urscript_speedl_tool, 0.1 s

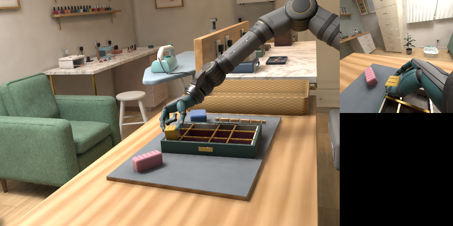R -24 327 945, -19 63 -75, -93 12 35, 19, tips 13 18 105, 13 60 105, 6 38 53. Base. Camera 409, -2 29 96, 100 8 0

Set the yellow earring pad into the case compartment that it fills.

speedl(in_tool([-0.031, -0.007, 0.004, -0.14, 0.30, -0.22]), a=5)
rq_move(245)
set_thumb([0.000, 0.000, 0.000])
set_index([0.000, 0.000, 0.000])
set_middle([0.000, 0.000, 0.000])
set_base([0.000, 0.000, 0.00])
